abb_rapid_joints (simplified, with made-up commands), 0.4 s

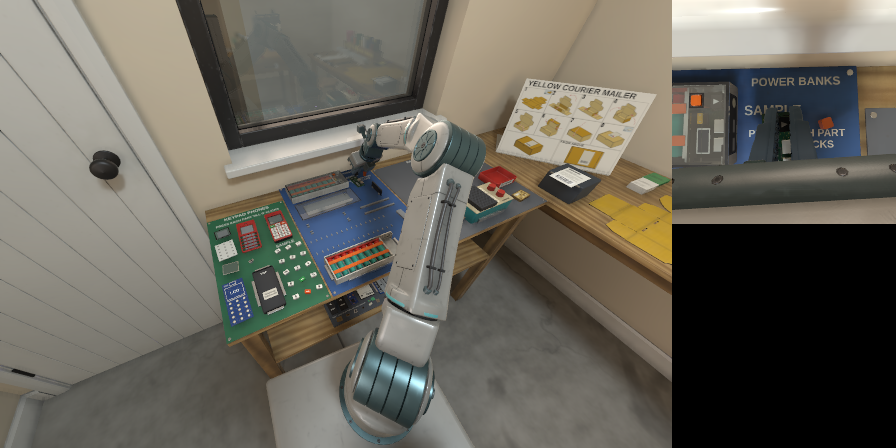R joints 46 48 34 77 -13 33 -26, 727 -250 37, 52 7 -85, 14 -99 0, 10. Torso joints 357. Base. Camera -2 121 586, 64 -25 -72, -37 -93 0
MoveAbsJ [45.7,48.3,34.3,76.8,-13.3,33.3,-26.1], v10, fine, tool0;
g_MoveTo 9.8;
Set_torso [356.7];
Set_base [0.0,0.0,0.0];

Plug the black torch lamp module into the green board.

MoveAbsJ [45.4,48.7,33.7,77.7,-13.5,31.8,-25.5], v30, fine, tool0;
g_MoveTo 0.0;
Set_base [0.1,0.0,0.0];
